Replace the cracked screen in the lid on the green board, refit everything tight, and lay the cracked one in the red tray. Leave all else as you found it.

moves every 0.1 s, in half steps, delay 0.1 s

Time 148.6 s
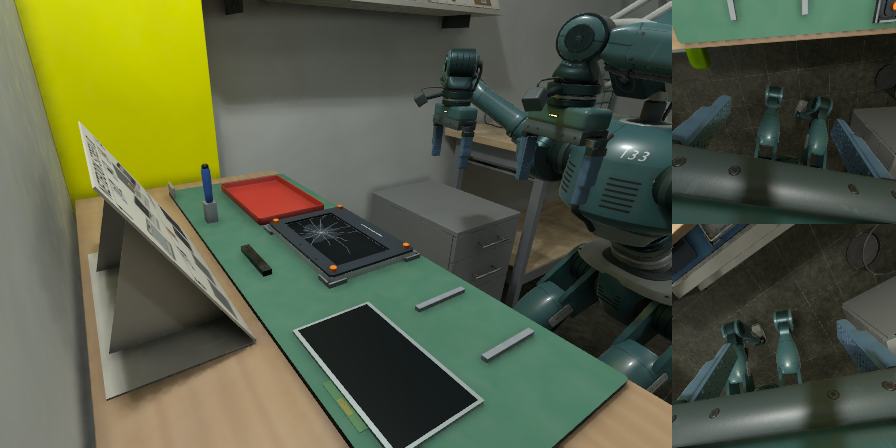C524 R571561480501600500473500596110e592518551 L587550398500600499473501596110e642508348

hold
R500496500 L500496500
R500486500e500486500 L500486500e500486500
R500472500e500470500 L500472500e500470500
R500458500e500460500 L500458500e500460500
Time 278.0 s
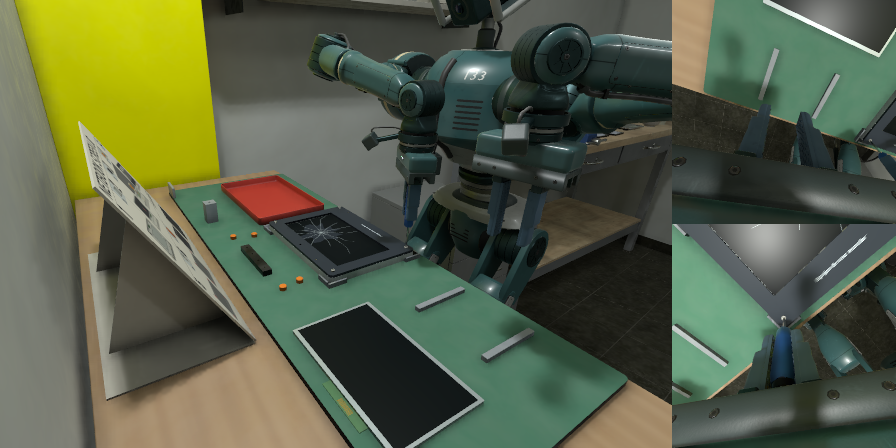C524 R540574423502600500484501599017e498504485 L558555364501600499435501576030e633508369

R498516498500390500500
R498516498500390502500
R500516498500390502500
R500516498500390500500
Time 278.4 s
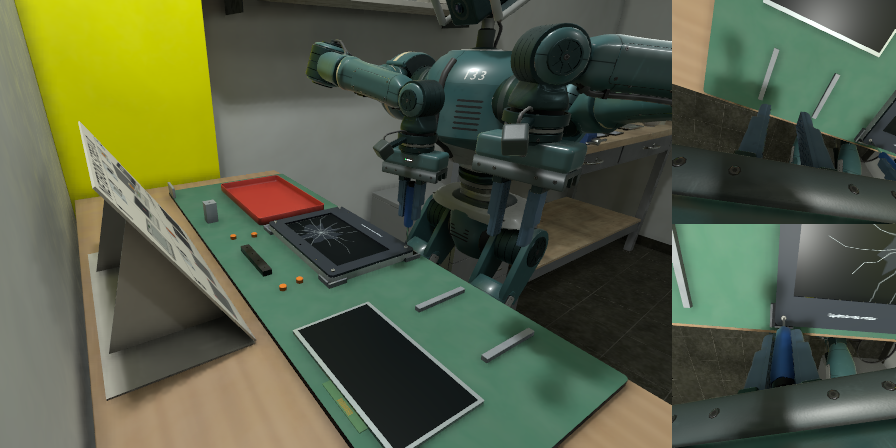C524 R540574423501600500412501547017e497509485 L558555364501600499435501576030e633508369

R498516498500390500500
R500516500500398500500e496510502
R500516500498436500500
R500516498500476500500
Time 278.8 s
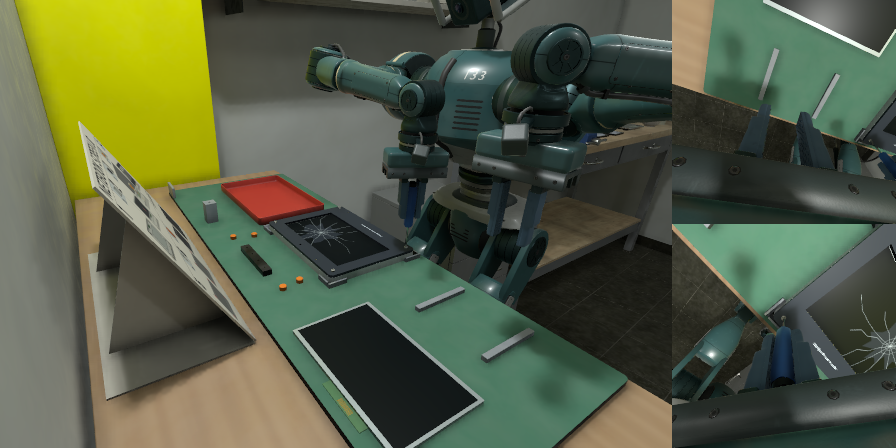C524 R540574423501600500402501482017e497510485 L558555364501600499435501576030e633508369

hold
hold
R500502500
R500490500498506500500
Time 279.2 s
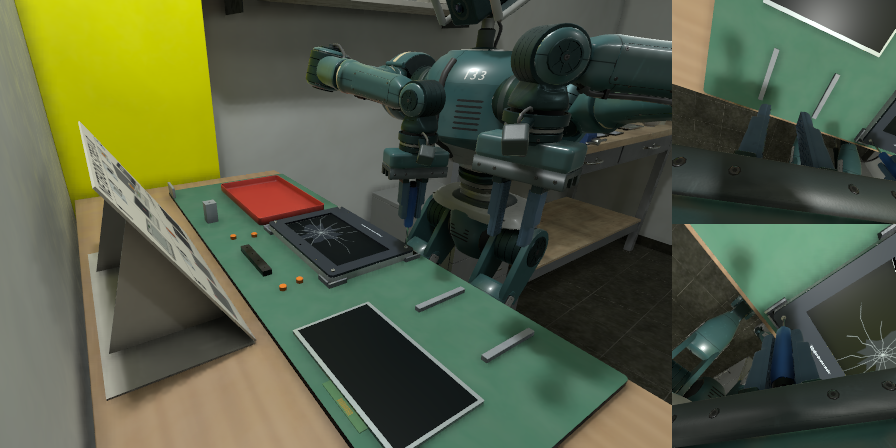C524 R540574423501600500402501480017e497510485 L558555364501600499435501576030e633508369

R500488500498542500500
R500492500500582500500
R500500500500600498500
R500502500500604498500
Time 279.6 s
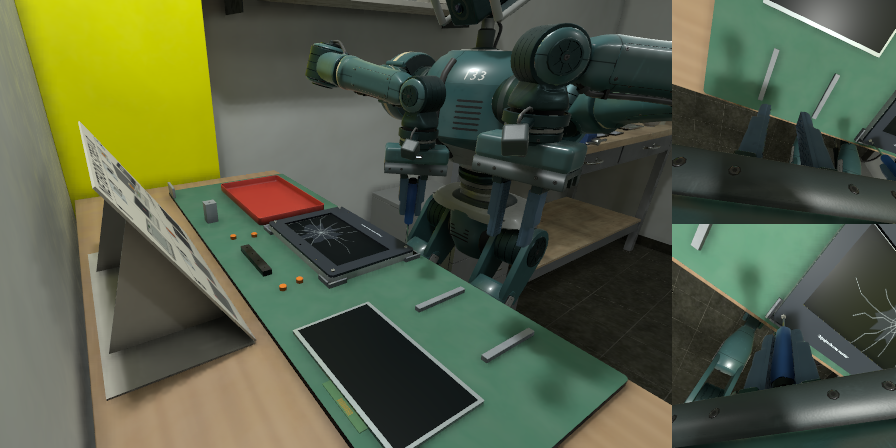C524 R540573423502600500405502530017e497508486 L558555364501600499435501576030e633508369

R500500500500606500500
R500498500500604500500
R500500500500604500500e506480500
R500502500500606500500
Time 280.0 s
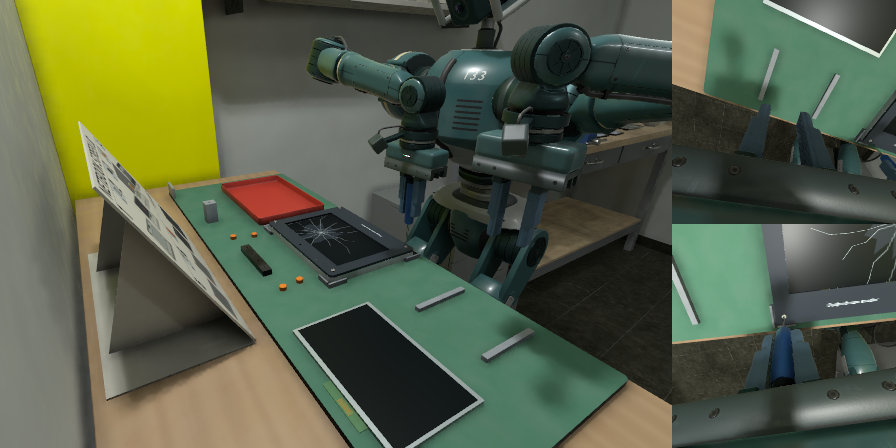C524 R540573423501600500454501589017e498504486 L558555364501600499435501576030e633508369

R500500500498604500500
R500500500500604500500
R500500500500606498500
R500500500500604500500e510478500
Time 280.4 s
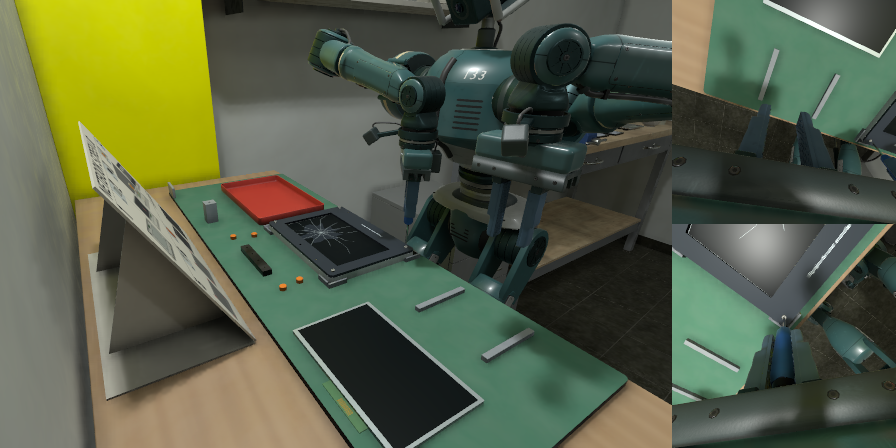C524 R540573423502600500531499595017e499501486 L558556364501600499435501576030e633508369

R500500500500604500500
R500500500500604500500
R500500500500606500500
R500500500500606500500
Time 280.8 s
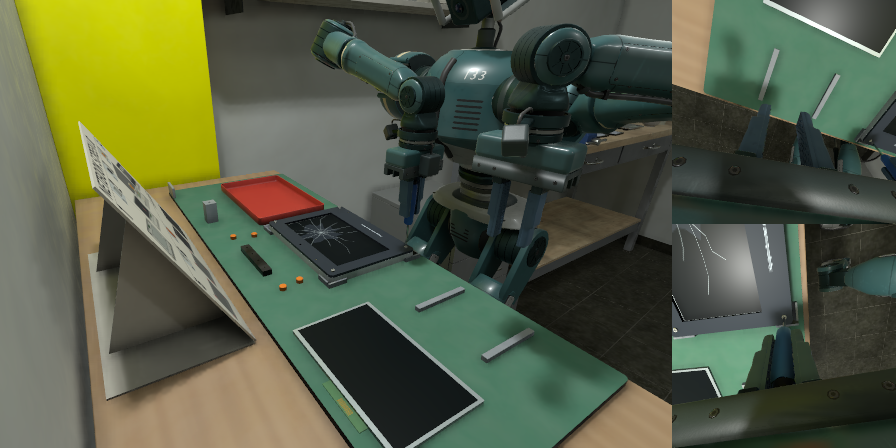C524 R540573423502600500589498546017e501496486 L558556364501600499435501576030e633508369

R500500500498604500500e516470501
R500500500500604500500
R500500500500604500500
R500500500500604500500
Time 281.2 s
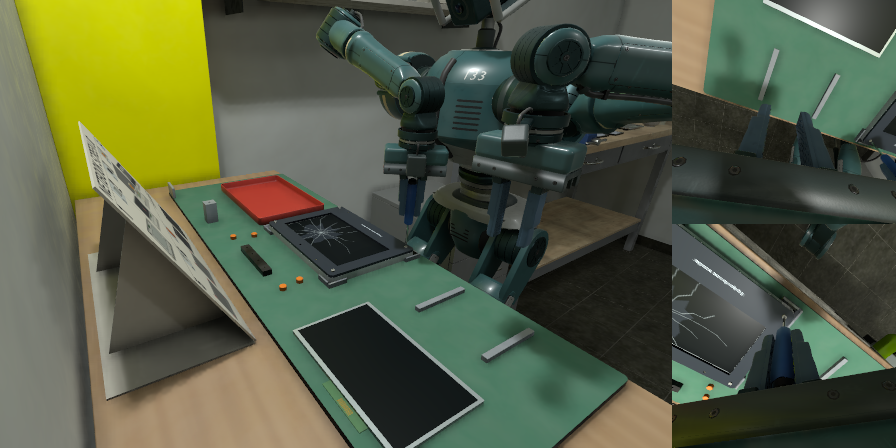C524 R540573423502600500598498479017e504492486 L558556364501600499435501576030e633508369

R500500500500604500500
R500500500500606500500
R500500500500606500500
R500500500500598500500
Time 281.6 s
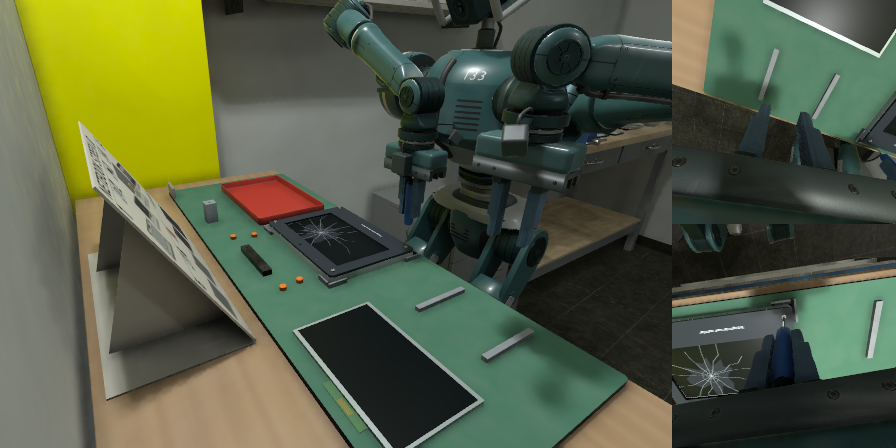C524 R540573423502600500545499411017e509485485 L558556364501600499435501576030e633508369

R500510500500560500500
R500520500500514500500
R500514500500460500500
R500508500500416500500
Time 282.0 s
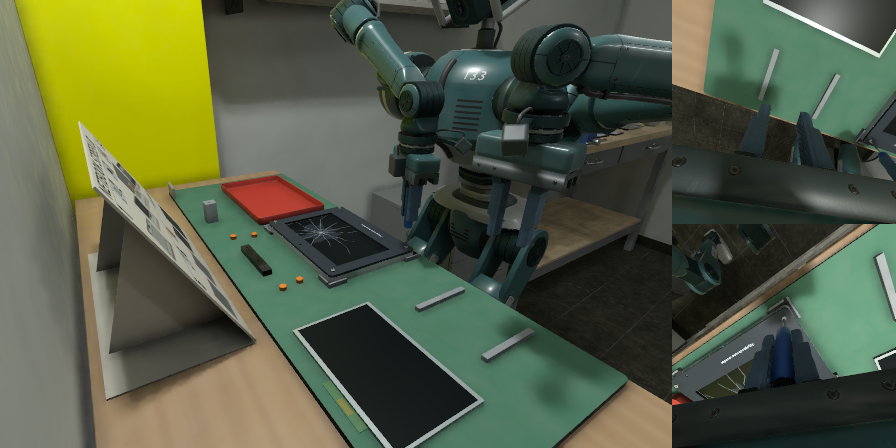C524 R540575423501600500525500403017e511484485 L558555364501600499435501576030e633508369

R498508500500396500500
R498508500500394500500
R500508500500394500500e480526501
R500508500500392500500e482526501
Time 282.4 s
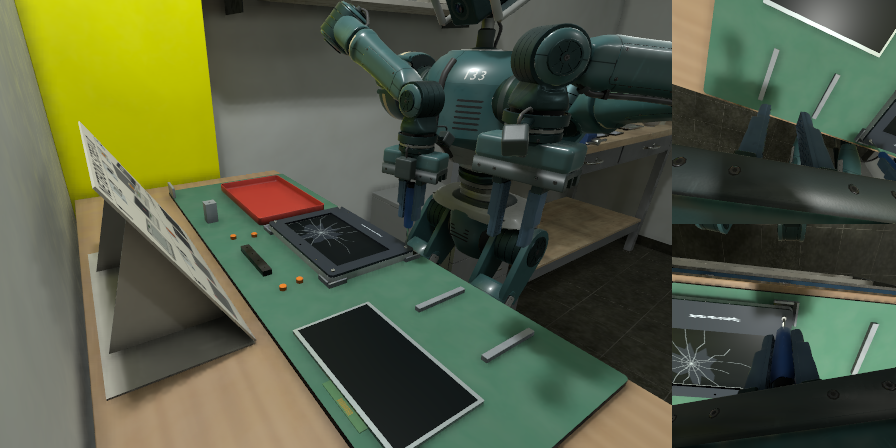C524 R540575423501600500589499454017e506491485 L558556364501600499435501576030e633508369

R500508500500392500500e482528501
R498508500500392500500e482528501
R498508500500394500500
R498508500500394500500
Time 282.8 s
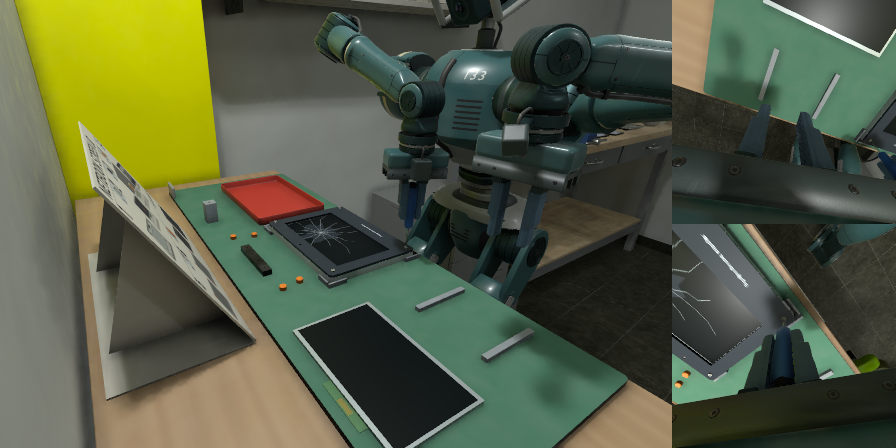C524 R540575423501600500595499531017e502496485 L558555364501600499435501576030e633508369

R500508500500392500500
R500508500502392500500
R500508500502392500500
R498508500500394500500
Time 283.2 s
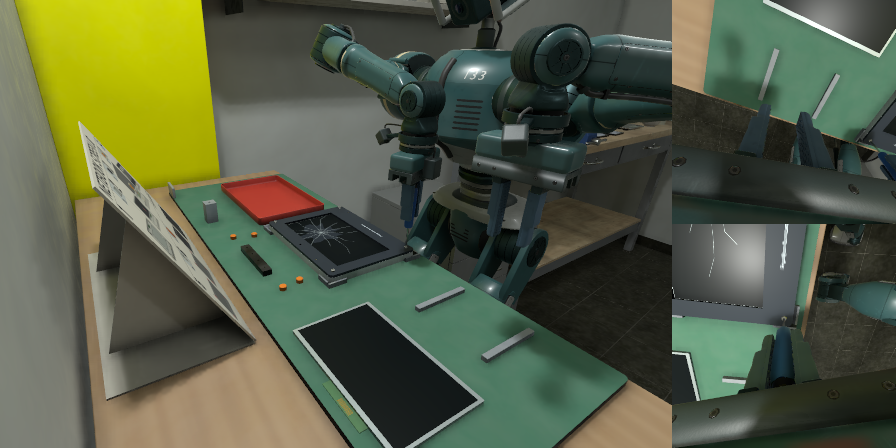C524 R540575423501600500554499584017e500500485 L558556364501600499435501576030e633508369

R498508500500394498500e490520502
R498508500500392500500e494516500
R500508500500392500500
R500508500500394500500
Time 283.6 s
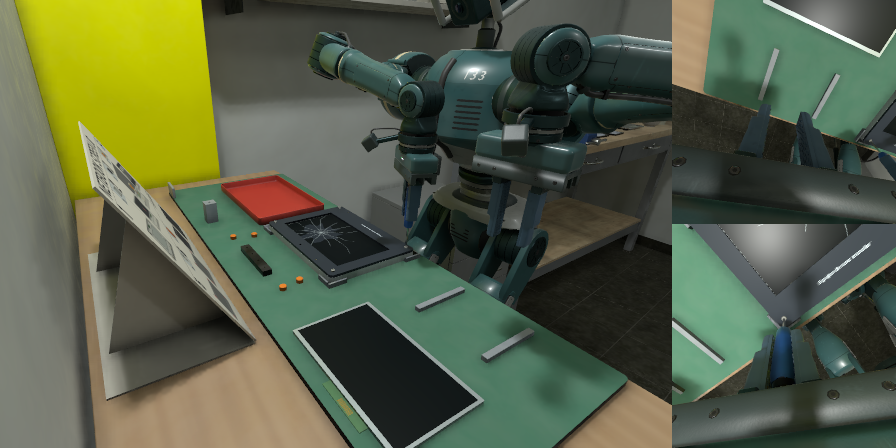C524 R540575423502600500468501595017e498504485 L558556364501600499435501576030e633508369

R500508500500394500500
R500508500500394500500
R500508500500392500500
R500508500500392500500
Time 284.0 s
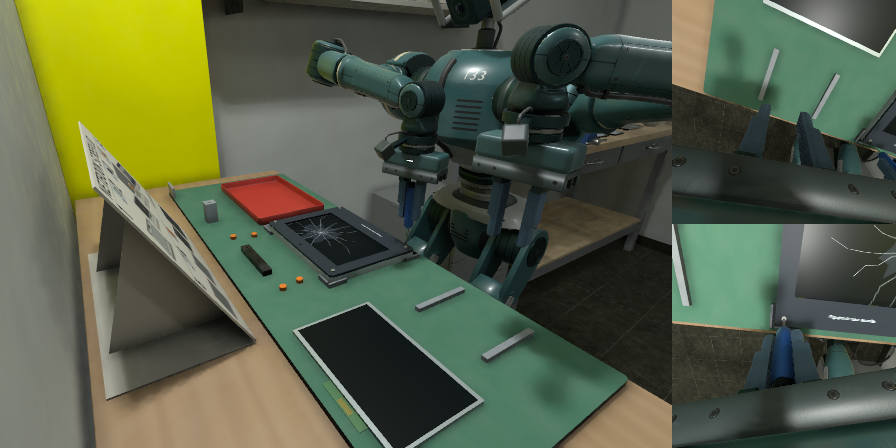C524 R540575423501600500416501554017e497507485 L558555364501600499435501576030e633508369

R500508500500394500500
R500508500502400500500e498510500
R500508500502436500500
hold
